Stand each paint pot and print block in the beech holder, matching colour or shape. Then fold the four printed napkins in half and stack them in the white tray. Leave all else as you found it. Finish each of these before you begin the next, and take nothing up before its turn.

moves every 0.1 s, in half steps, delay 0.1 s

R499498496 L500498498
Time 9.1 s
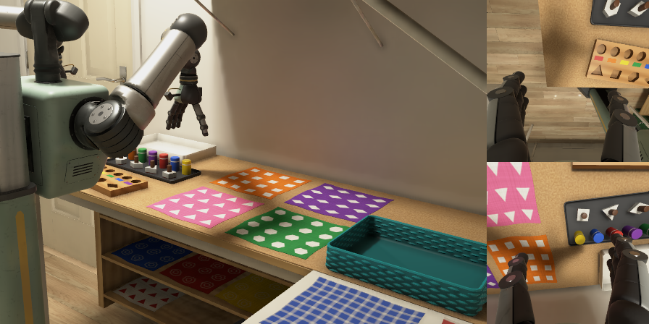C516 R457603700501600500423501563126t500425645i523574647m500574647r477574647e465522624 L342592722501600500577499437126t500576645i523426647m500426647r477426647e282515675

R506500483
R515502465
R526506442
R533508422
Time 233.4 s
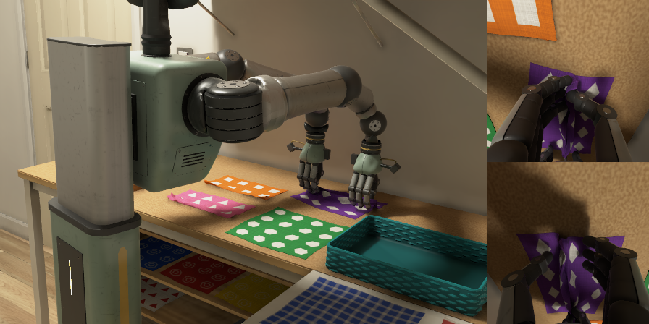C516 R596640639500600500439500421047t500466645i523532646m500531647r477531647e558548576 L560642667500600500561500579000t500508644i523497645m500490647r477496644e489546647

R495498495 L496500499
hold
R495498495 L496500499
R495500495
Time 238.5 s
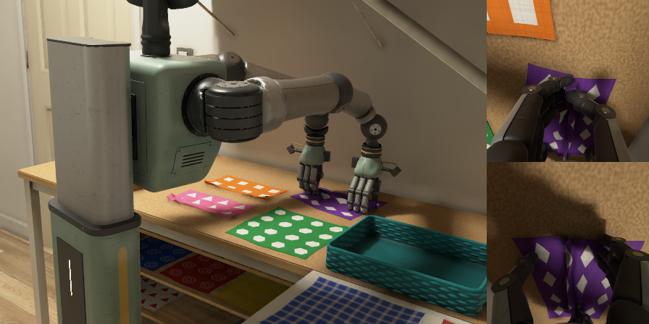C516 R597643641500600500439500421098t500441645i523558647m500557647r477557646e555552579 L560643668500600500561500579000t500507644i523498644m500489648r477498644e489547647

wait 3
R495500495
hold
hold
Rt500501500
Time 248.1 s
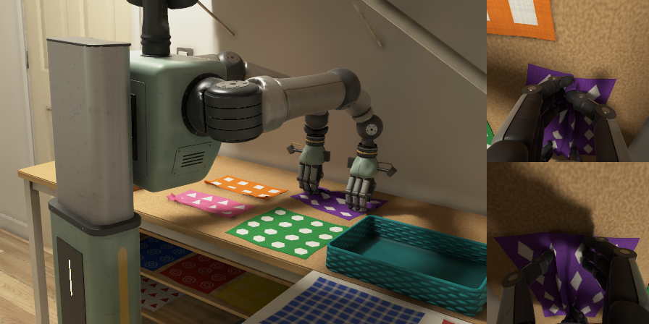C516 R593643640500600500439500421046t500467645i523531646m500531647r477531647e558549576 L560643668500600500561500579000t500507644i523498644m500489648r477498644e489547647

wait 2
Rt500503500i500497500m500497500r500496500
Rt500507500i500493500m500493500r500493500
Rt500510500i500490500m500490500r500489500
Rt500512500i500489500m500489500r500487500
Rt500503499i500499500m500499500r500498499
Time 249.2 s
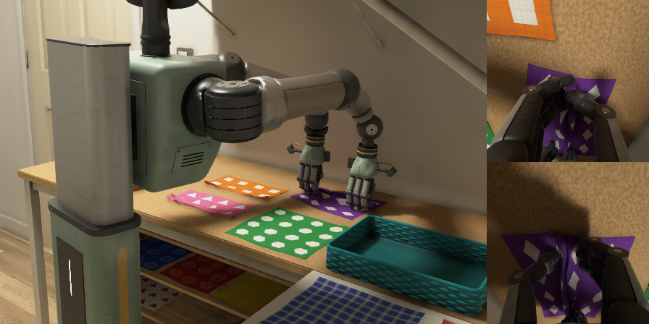C516 R594643640500600500439500421022t500480644i523520646m500519646r477523646e558550576 L560644668500600500561500579000t500507644i523498644m500489648r477498644e490548647

Rt500506498i500496499m500496499
Rt500504499i500496500m500497500r500495500
Rm500497500r500495500
Rt500503500i500497500
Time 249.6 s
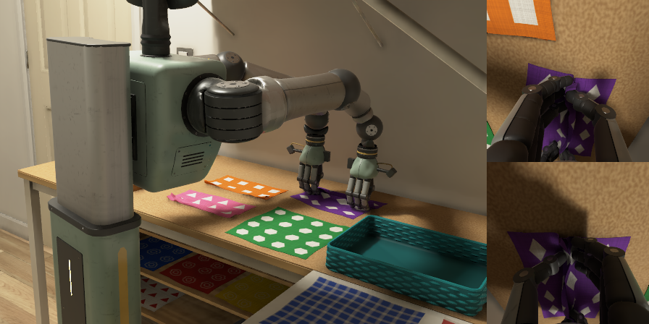C516 R593644639500600500439500421006t500490641i523514644m500513644r477518645e558550576 L560643667500600500561500579000t500507644i523498644m500489648r477498644e490548647

Rt500503500i500497500m500497500r500494499
Rt500502500
Rt500499501i500499500m500499500r500496500
Rt500498502i500501501m500500501r500498501
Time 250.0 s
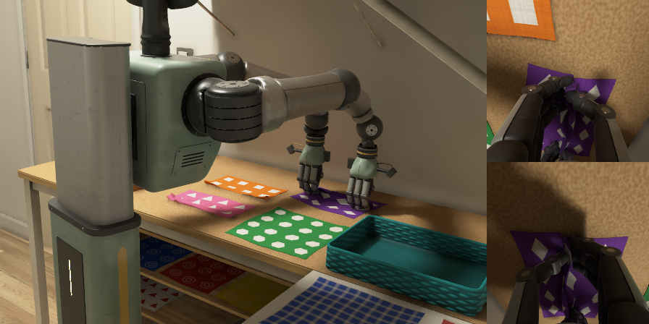C516 R593644639500600500439500421001t500492641i523511645m500511645r477514645e558550576 L560643668500600500561500579000t500507644i523498644m500489648r477498644e490548647

Rt500496502r500500501
Rt500496502
Ri500501501
Rt500497502m500501501
Ri500502501r500500501
Rt500498501
Ri500501501
Rt500502500i500499500m500498500r500498500
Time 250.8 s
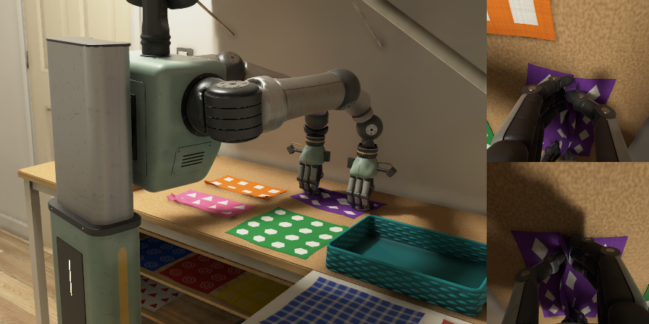C516 R593643640500600500439500421006t500487644i523512646m500511646r477514646e558550576 L560643668500600500561500579000t500507644i523498644m500489648r477498644e490548647

Rt500507498i500496499m500496499r500496499
Rt500510496i500495498m500494498r500494498
Rt500510496i500494498m500494498r500493498
hold
hold
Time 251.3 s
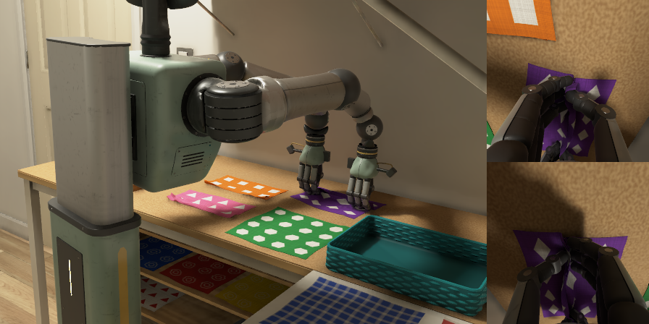C516 R593643639500600500439500421001t500492643i523508645m500510646r477509645e558550576 L560643668500600500561500579000t500507644i523498644m500489648r477498644e490548647

Rt500507497m500493498r500498500
hold
Ri500498500
hold
Rt500508497
hold
Ri500498499m500492498r500499499
Rr500498499
Ri500497499
Rt500508496r500499500
R498500498 L496498499
R498494498 L496492499
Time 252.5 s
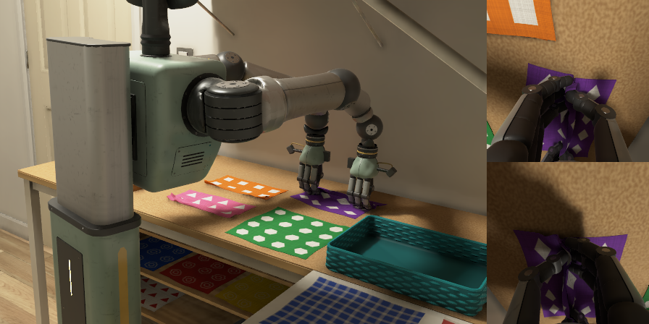C516 R593643640500600500439500421001t500492643i523505645m500511646r477505644e558550576 L560643668500600500561500579000t500507644i523498644m500489648r477498644e490548647

R498484498 L496484499
R495474497m500491497 L496476499
R495470495 L496472499
R497470496r500499500 L496472499
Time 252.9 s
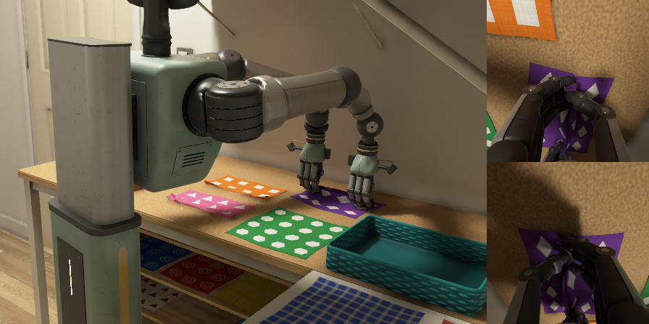C516 R594641640500600500439500421001t500493643i523504644m500511647r477505644e558548576 L560641668500600500561500579000t500507644i523498644m500489648r477498644e489545648

R498474498 L496476499
R496476499 L496478499
R495480497 L496482499
R497486496 L496486499
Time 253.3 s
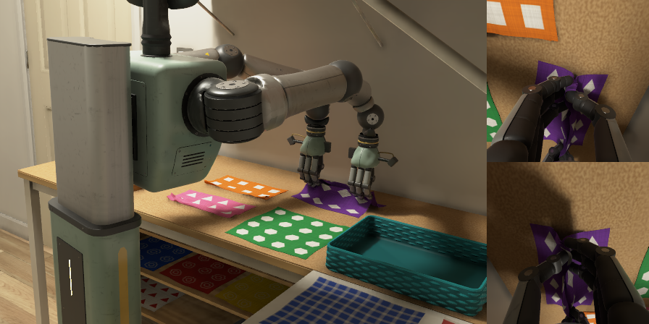C516 R594635640500600500439500421001t500493643i523504644m500511647r477505645e558544575 L560636668500600500561500579000t500507644i523498644m500489648r477498644e489542648

R497492496
hold
hold
hold
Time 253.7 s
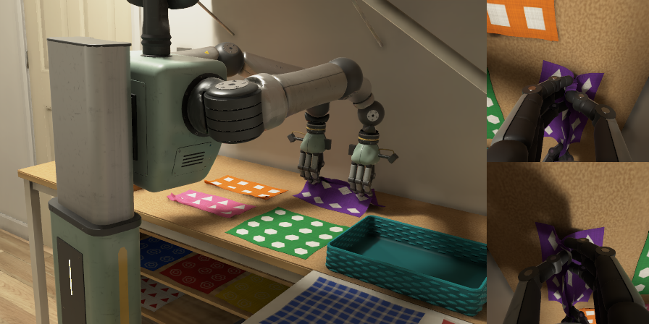C516 R594633640500600500439500421001t500493643i523504644m500511647r477505645e558543575 L560634668500600500561500579000t500507644i523498644m500489648r477498644e488541648

R497490496504500499500 L494490499502500500500
R497478496506500497500 L493478497506500497500
R500466498507500495500 L493466497507500495500
R500460498507500493500 L493460497509500493500
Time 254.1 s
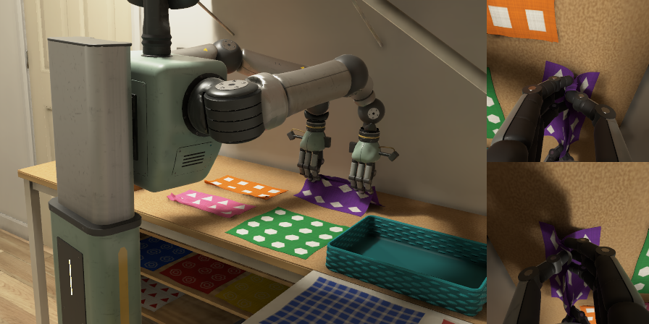C516 R594630640502600502439503421001t500493643i523504644m500511647r477505645e561541572 L560631667501600502561497579000t500507644i523498644m500489648r477498644e487539649

R502458500509500493500 L494460501509500493500
R502460502509500493500 L496460503509500493500
R507460505511500492500 L501460504511500490500
R507460507513500490500 L503460508511500490500t500490495
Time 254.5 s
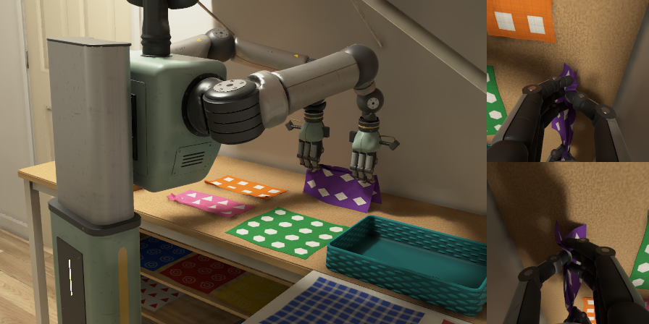C516 R595622641507599509440512421001t500493643i523504644m500511647r477505645e564534565 L559622668507599510561488579000t500507644i523498644m500489648r477498644e482532653

R505462507511500490500 L505464507511500490500m500512496
R505468505511500492500 L503468508511500492500
R505476505509500495500 L503476506507500495500
R502484502 L501484504505500495500
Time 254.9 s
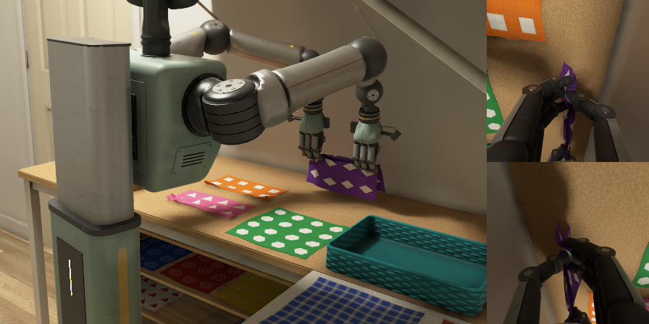C516 R597614643513597518441522423001t500493643i523504644m500511647r477505645e567530559 L561615670513598518560478577000t500507644i523498644m500489648r477498644e479526655

R500492500502500498500
L498496500
hold
hold
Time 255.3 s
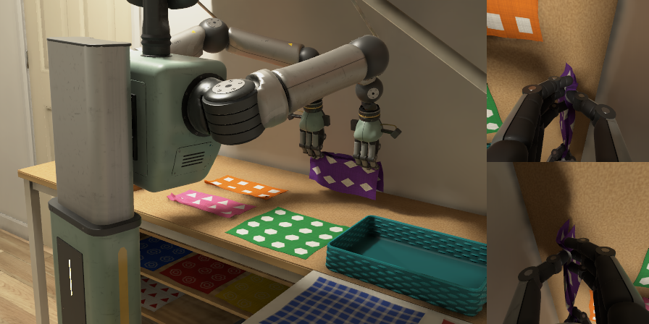C516 R597613643515597519441524423000t500493643i523504644m500511647r477505645e568529558 L561614671515597519559476577000t500507644i523498644m500489648r477498644e478525655

R498498498
hold
hold
hold
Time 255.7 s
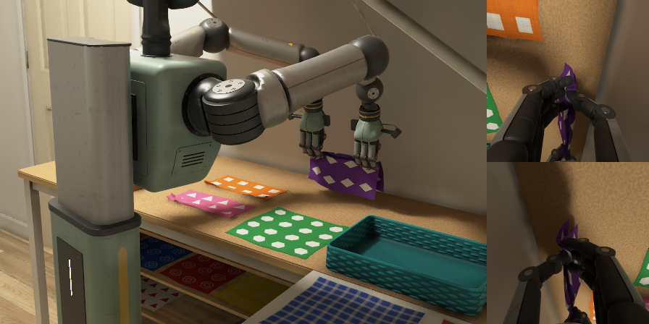C516 R597613643514597519441524423000t500493643i523504644m500511647r477505645e568529558 L561614670515597519559476577000t500507644i523498644m500489648r477498644e478525655

hold
R498498500
hold
R498498498
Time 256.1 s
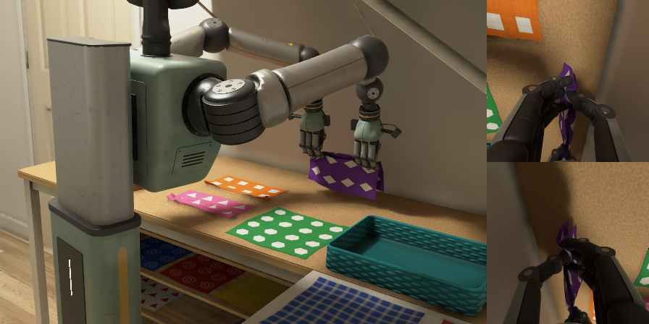C516 R597613643514597519441524423000t500493643i523504644m500511647r477505645e568529558 L561614670515597519559476577000t500507644i523498644m500489648r477498644e478525655

hold
hold
hold
hold
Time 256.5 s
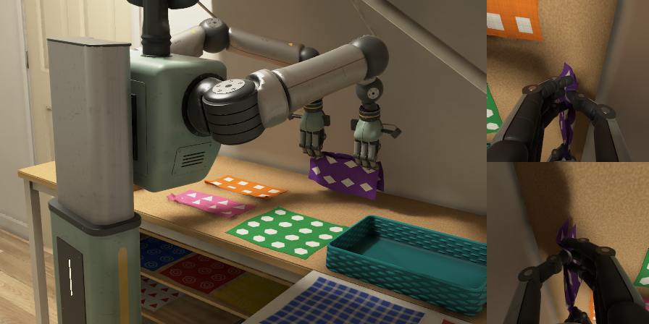C516 R597613643514597519441524423000t500493643i523504644m500511647r477505645e568529558 L561614670515597519559476577000t500507644i523498644m500489648r477498644e478525655

hold
hold
hold
hold
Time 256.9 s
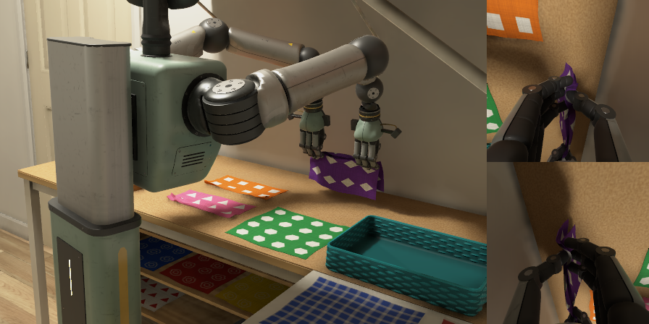C516 R597613643514597519441524423000t500493643i523504644m500511647r477505645e568529558 L561614670515597519559476577000t500507644i523498644m500489648r477498644e478525655

R498504498 L496504499
R497512496 L496512499
R497520496502500498500 L496520499502500498500
R495526495 L493524497
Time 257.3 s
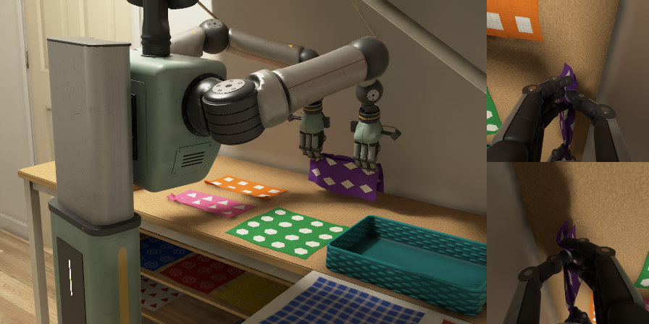C516 R597615643515597519441524423000t500493643i523504644m500511647r477505645e568530558 L561616670515597519559475577000t500507644i523498644m500489648r477498644e478526655

R490526489502502498500 L491524491502500498500
R488520486504502497500 L488522486
R485516482504500497500 L483518482504500497500
R485514480 L483514480
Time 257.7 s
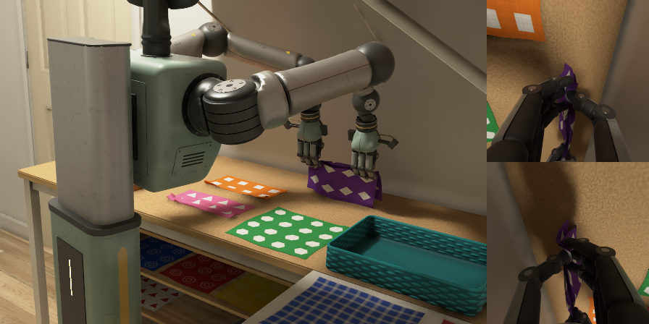C516 R596620641517596521441527424000t500493643i523504644m500511647r477505645e571532555 L560621668516596521559474576000t500507644i523498644m500489648r477498644e477528657

R483514480502500498500 L481514481502500498500
R483514480504500497500 L481514481502500498500
R483514480 L481514481504500497500
R485514480502500498500 L483516480
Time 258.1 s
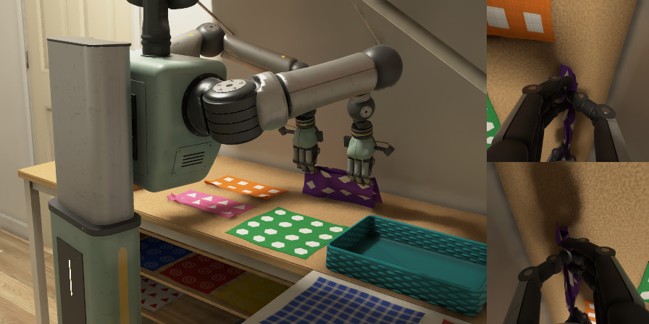C516 R592624637518596523442529424000t500493643i523504644m500511647r477505645e574533549 L556625664518596523559471576000t500507644i523498644m500489648r477498644e475529660

R483516480504500497500 L483516482502500498500
R483516480504500497500 L483516482504500497500
R485516482504500497500 L483516482504500497500
R485516482 L483518480504500497500
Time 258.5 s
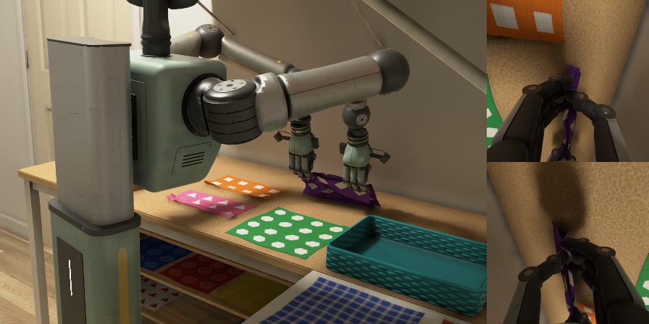C516 R589628633520595526442532425000t500493643i523504644m500511647r477505645e576535544 L553629660519595525558468575000t500507644i523498644m500489648r477498644e475530661

R485518480502500498500 L483516482504500497500
R485518480504500497500 L483516482504500497500
R485518482504500497500 L483518482
R485516482503500495500 L485518482502500498500
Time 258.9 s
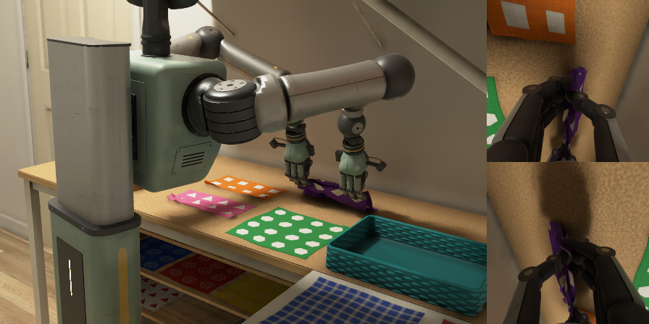C516 R586632629521594528443535426000t500493643i523504644m500511647r477505645e578537540 L550633656521594528557465574000t500507644i523498644m500489648r477497644e475531662

R483516482503500495500t500508496 L483518482503500495500
R483516482504500497500e504506487 L483516482503500495500
R483518480504500497500e504506487 L483516482504500497500
R485516480504500497500 L483518482504500497500
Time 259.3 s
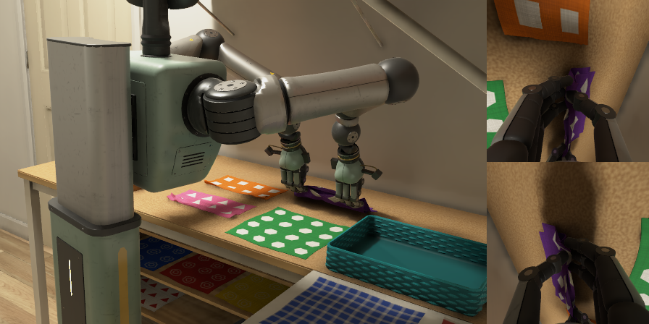C516 R583636625523592530444538427000t500493643i523504644m500511647r477505645e579539537 L547637652523592530556462573000t500507644i523498644m500489648r477497645e475533662

R485516482504500497500 L483516482504500497500
R483514480504500497500 L483514480504500497500
R483512480502500498500 L483512482
R485508482502500498500 L484510484502500498500
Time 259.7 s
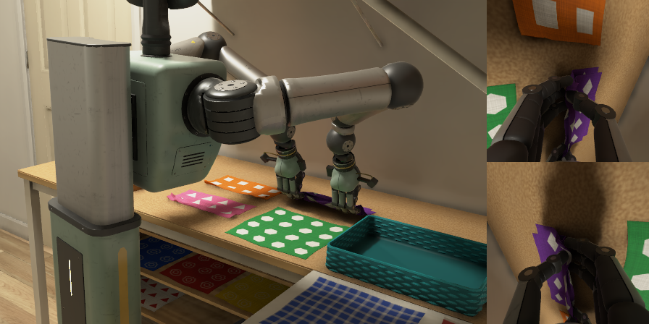C516 R580640621525591533444541428000t500493643i523504644m500511647r477505645e580540533 L544641648525591532556459572000t500507644i523498644m500489648r477497644e476535661

R488506488 L486506488
R491504491 L491502491
L495500495
L496500499
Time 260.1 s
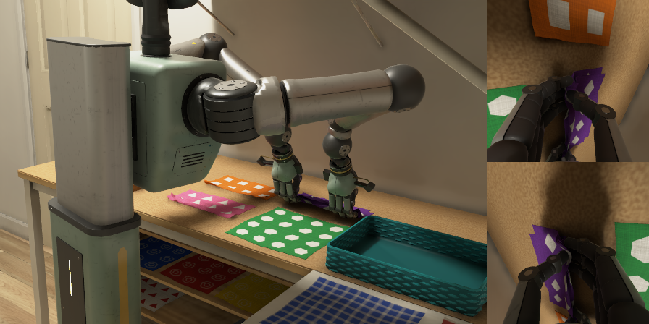C516 R578642618525591533445542428000t500493643i523504644m500511647r477505645e581542531 L542642646526591533556458572000t500507644i523498644m500489648r477497644e477536661

hold
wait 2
R498498498t500506497i500501500m500493497r500500499 L496498499t500493496i500499500m500510496r500501500
R495496497t500497500i500507501m500500499r500507501 L495496497t500502499i500491502m500501498r500492502
Rt500487502i500515502m500509500r500514502 Lt500513501i500483503m500492499r500483502
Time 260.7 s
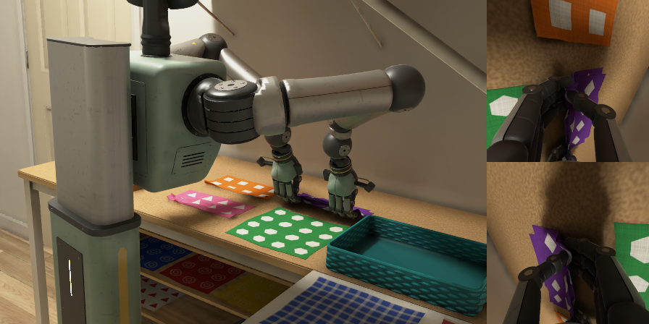C516 R578642618525591533445542428001t500493643i523505645m500511647r477506644e581542531 L542642646526591533556458572000t500507644i523498644m500489648r477497645e477536661

R495496497498500500500t500484502i500516502m500512500r500516502 L495496497498500500500t500517501i500483502m500488499r500484501
Rt500486502 Li500486501r500487501
R496498499 L498498498i500493500r500493500
Rt500496500m500502500r500502500
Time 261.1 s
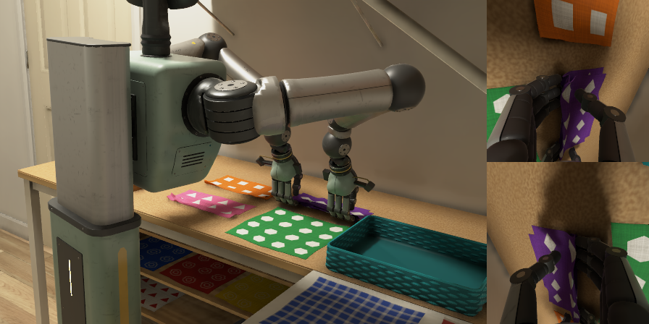C516 R578641618525591532444541428025t500478645i523521647m500521647r477521647e581541531 L542642645525591532556459572025t500522645i523480647m500479647r477480647e476536661

hold
L498498500500500502500
hold
hold
